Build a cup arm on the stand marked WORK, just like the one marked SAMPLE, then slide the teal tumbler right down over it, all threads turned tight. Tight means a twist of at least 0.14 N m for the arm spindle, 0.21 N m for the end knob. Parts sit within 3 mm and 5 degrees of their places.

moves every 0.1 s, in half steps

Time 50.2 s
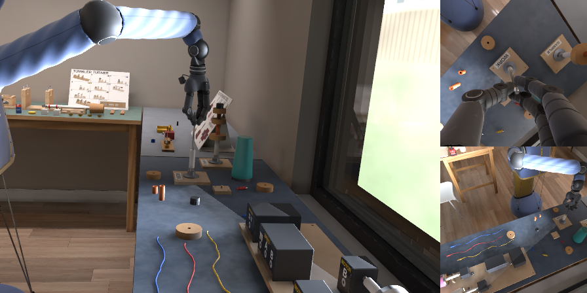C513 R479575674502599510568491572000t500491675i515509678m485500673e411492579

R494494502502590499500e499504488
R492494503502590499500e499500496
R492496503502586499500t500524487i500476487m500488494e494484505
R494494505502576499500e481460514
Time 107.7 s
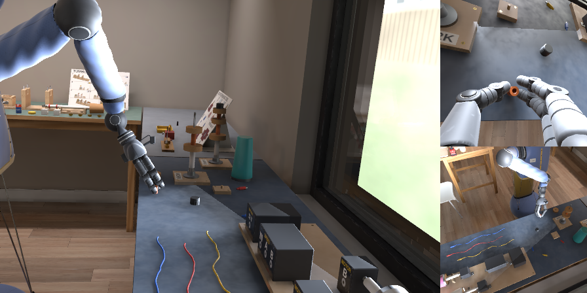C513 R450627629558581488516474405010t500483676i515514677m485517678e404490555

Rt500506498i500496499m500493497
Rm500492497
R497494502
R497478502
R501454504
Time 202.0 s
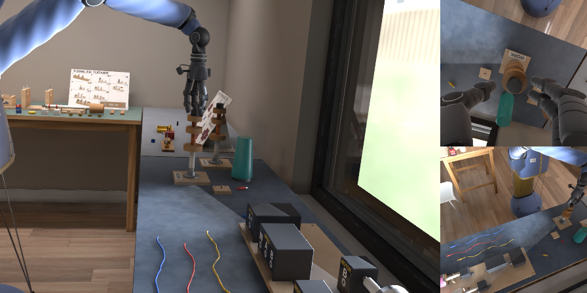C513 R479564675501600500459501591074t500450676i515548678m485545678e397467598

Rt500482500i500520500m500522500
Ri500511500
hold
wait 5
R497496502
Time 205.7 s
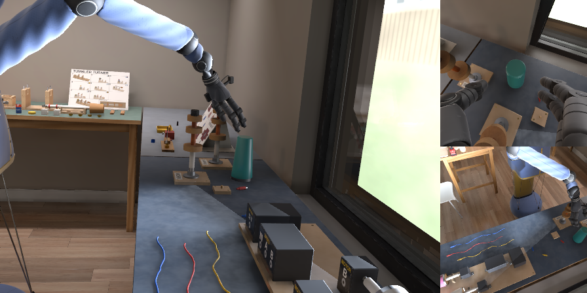C513 R513575681545583533553505416104t500436676i515562678m485562678e400474575

R526534505501470484500e536570455
R524530505502472486500
R517522502502480489500
R511512504501486492500
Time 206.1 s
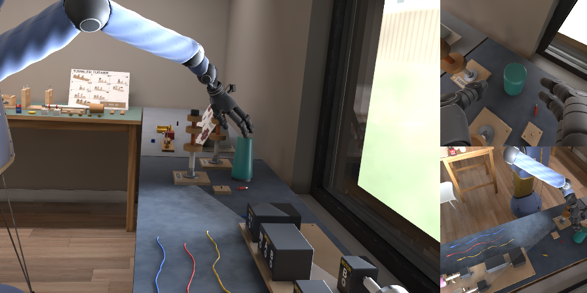C513 R518582682545579541567501426104t500436676i515562678m485562678e405484568

R502502503
R500500500502498499500
R498498501
hold
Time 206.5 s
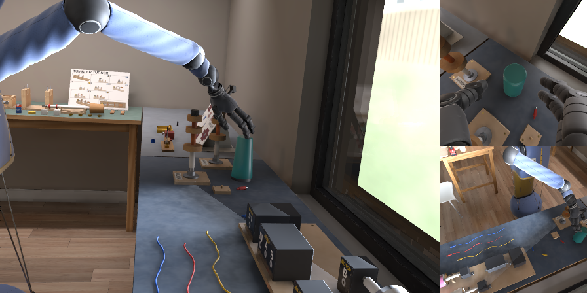C513 R519582682545578543569500428104t500436676i515562678m485562678e405485567

hold
R504510509t500512500i500492500m500493500
R514524515t500515500i500488500m500489500
R521538522i500488500m500489500
R525542524t500505500i500488500m500489500
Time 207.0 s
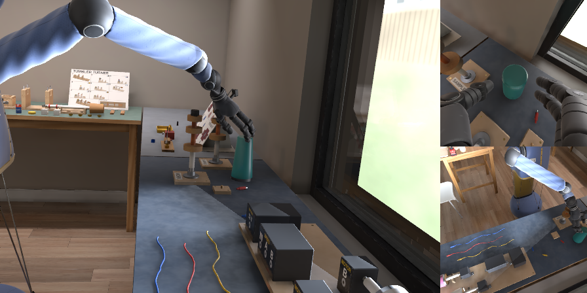C513 R522587685545578543569500428081t500449677i515552678m485553678e408489571

R522540523i500488500m500488500
R520536520t500507500i500488500m500488500
R515526516t500511500i500490500m500488500
R509520516t500512500i500495500m500495500
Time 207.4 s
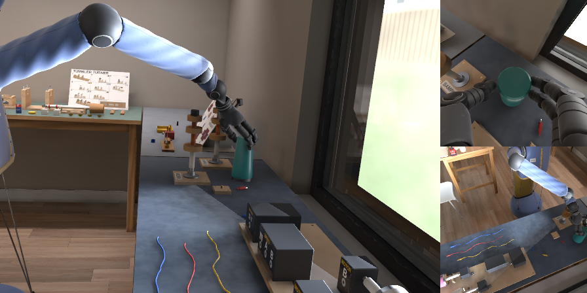C513 R527596689545578543569500428062t500456677i515540678m485540679e412495576

R504508509t500501500i500501500m500499500
Rt500506499i500494499m500493499
Rt500513497i500487497m500486497
Rt500520495i500483496m500482496
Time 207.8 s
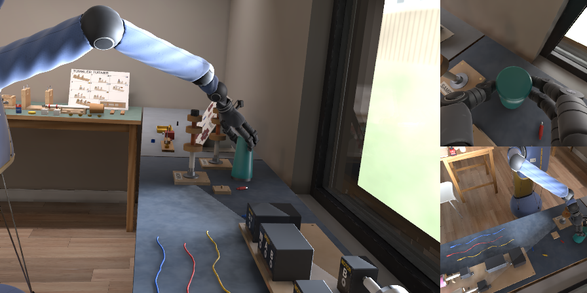C513 R527597690545578543569500428059t500458677i515538678m485539678e413496577

hold
Rt500521495i500484497
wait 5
R497480502
R496458501
R490428500
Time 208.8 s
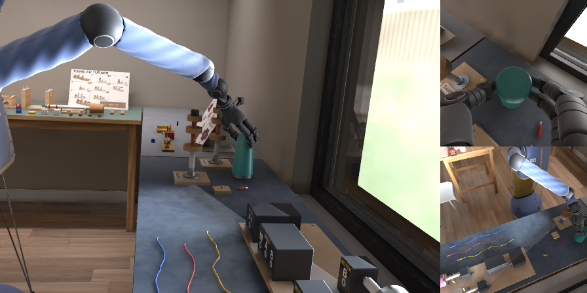C513 R527592690545578543569500428058t500458676i515538678m485539678e412494577

R482406496499502498500
R474396495499506498500
R465398494500506500500
R462398493500508500500e466448491
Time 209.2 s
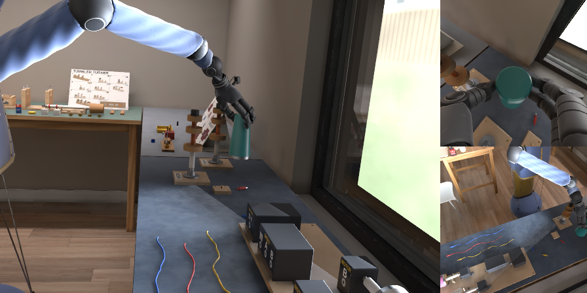C513 R522572688547578542566500425058t500458676i515538678m485539678e406483574

R461400492498508501500e464448495
R460400493498508501500e464450495
R460402493498508501500e464452495
R460400493500508500500e464454495
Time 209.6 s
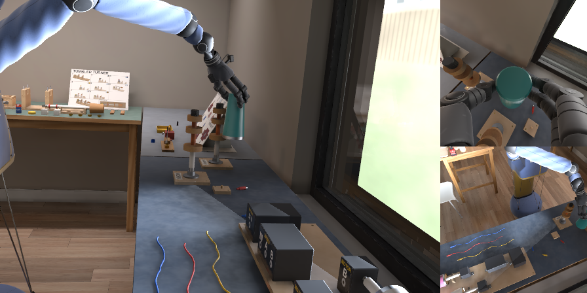C513 R514552686550578538562500421058t500458676i515538678m485539678e397472572

R460398493500508500500e462454496
R456400491500508500500e461454494
R452404489498508501500
R439412486498512501500
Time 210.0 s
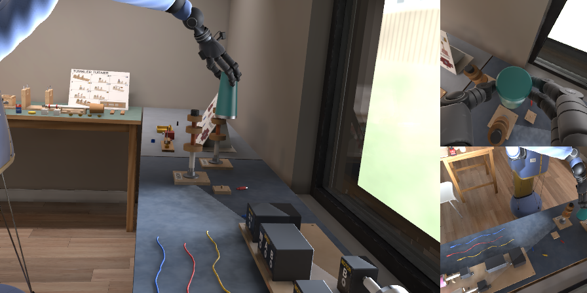C513 R505532683552578535557500418058t500458676i515538678m485539678e388461570

R428424484498514501500
R414440479500518500500
R409458476500520500500
R408476477498518501500e453470478
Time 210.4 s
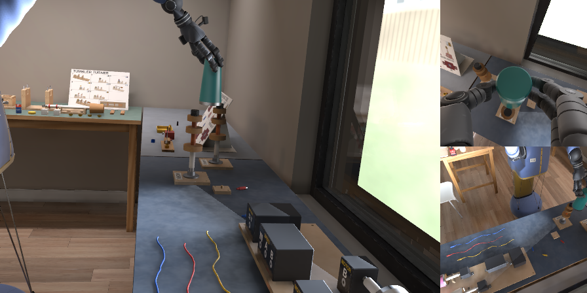C513 R488521678557577529545500411058t500458676i515538678m485539678e377452564

R416490481498516501500e460474483
R435500486498514501500e473484488
R457502490498510501500e487492492
R478500497e496498498
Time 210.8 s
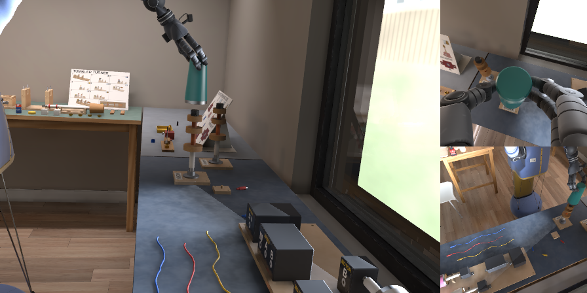C513 R476521675559577523538499407058t500458676i515538678m485539678e370448561

Re502500499
R497498502
hold
hold
hold
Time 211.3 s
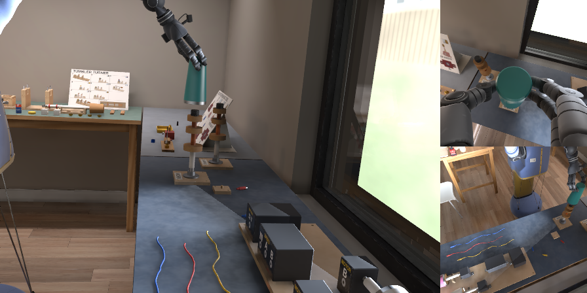C513 R476521675558578523538499407058t500458676i515538678m485539678e369447561

R497514502502500499500
R500534503
R500552500502500499500
R500558500503500498500e523524488
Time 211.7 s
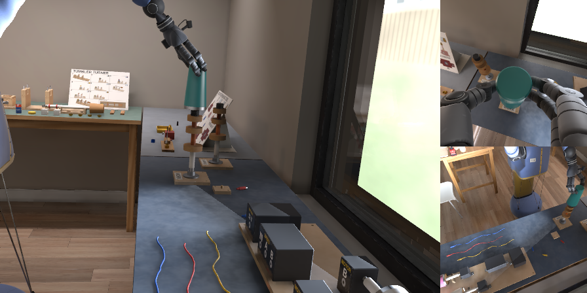C513 R477528675559577524538500407058t500458676i515538678m485539678e372450559

R498566501
R497574502
R497576502
R497578502e533530498
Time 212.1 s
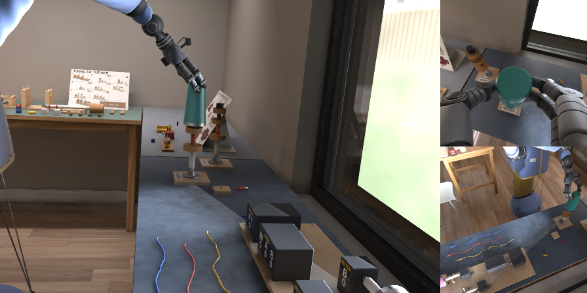C513 R477544675559577525538501407058t500458676i515538678m485539678e378455558

R497576502e530530500
R496576501e533532500
R496572501e533534500
R497562502
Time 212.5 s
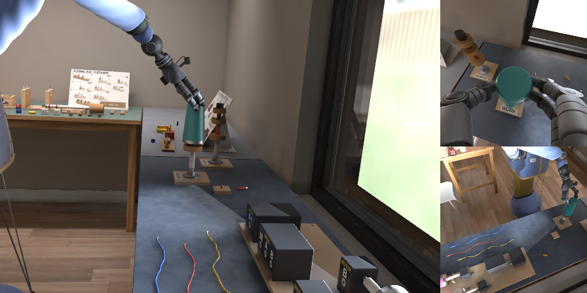C513 R477558675559577525538501407058t500458676i515538678m485539678e383461559

R497548502
R497532502e528534491
R496520501e529538486
R496516501e525536486
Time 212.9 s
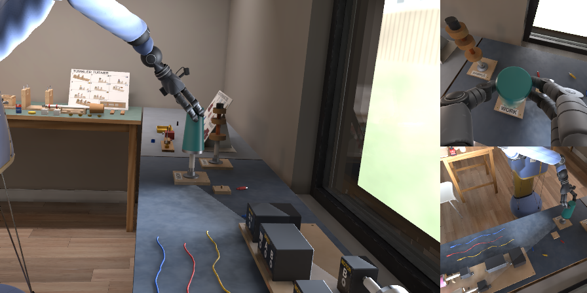C513 R477569675559577525538501407058t500458676i515538678m485539678e389467557

R498508501e516524491
hold
hold
hold
R498500501t500510498i500492499m500491499
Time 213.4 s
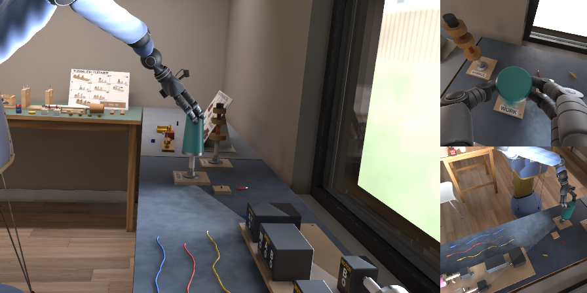C513 R477570675559577525538501407059t500457676i515538678m485539678e390469557

Rt500499500i500499500m500499500
Rt500499500i500501500m500501500
R497500502t500498500i500503500m500503500
Rt500497500i500504500m500504500
Rt500492500i500510500m500509500
Rt500486500i500516500m500515500
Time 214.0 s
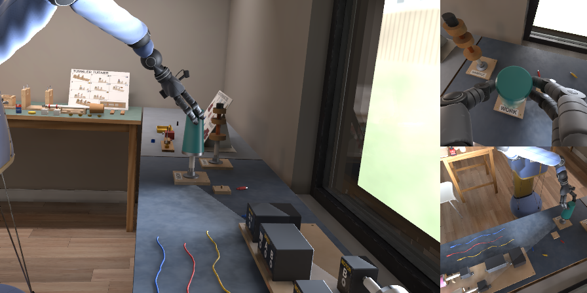C513 R477571675559577525538501407068t500453676i515543678m485544678e390469557

Rt500489500i500513500
hold
hold
hold
hold
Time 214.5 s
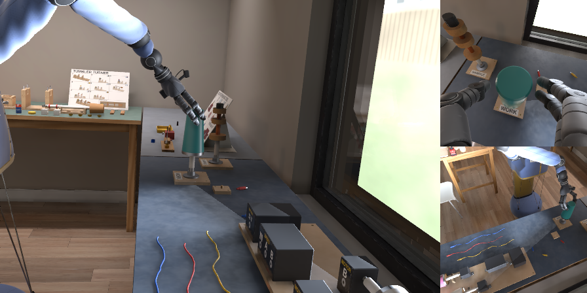C513 R477571675559577525538501407092t500442676i515556678m485556678e390469557

R496496501
R494492499
R488484497
R479474496
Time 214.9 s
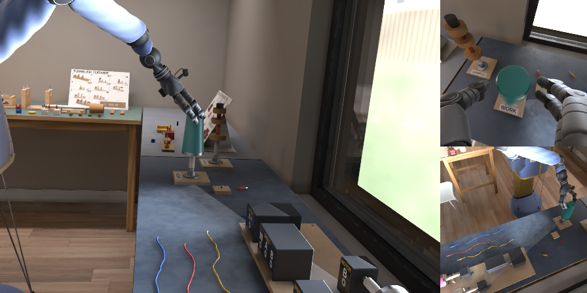C513 R475569674559577525538501407092t500442676i515556678m485556678e389469556

R466458491
R452438483
R442424479e452466466
R440422477e448464467
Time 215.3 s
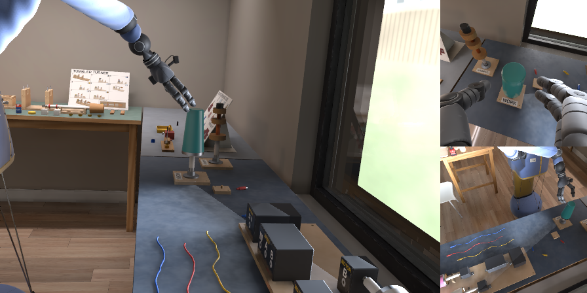C513 R467558671560576525538501407092t500442676i515556678m485556678e382463550

R450434483
R463452488
R478472494
hold
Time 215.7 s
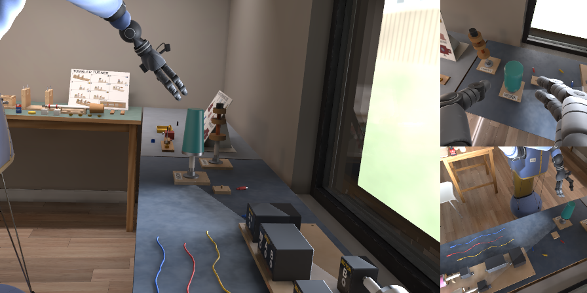C513 R459548667560576525538501407092t500442676i515556678m485556678e374459546

R496496501
R497498502
hold
hold
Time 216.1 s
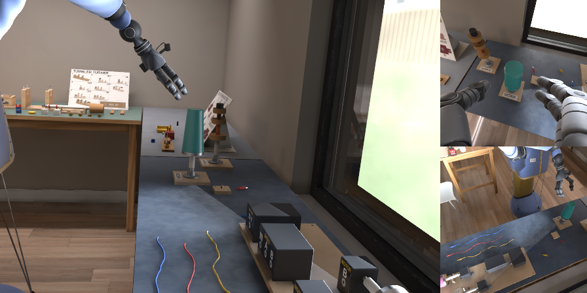C513 R459548667559577525538501407092t500442676i515556678m485556678e374458546

hold
hold
hold
hold
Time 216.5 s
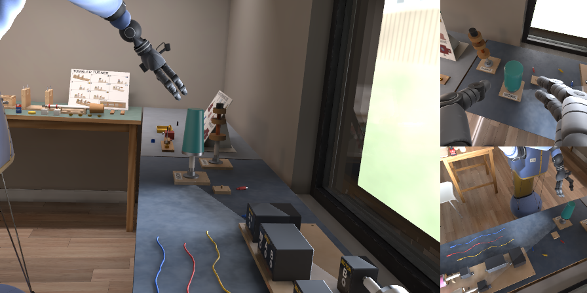C513 R459548667559577525538501407092t500442676i515556678m485556678e374458546

done
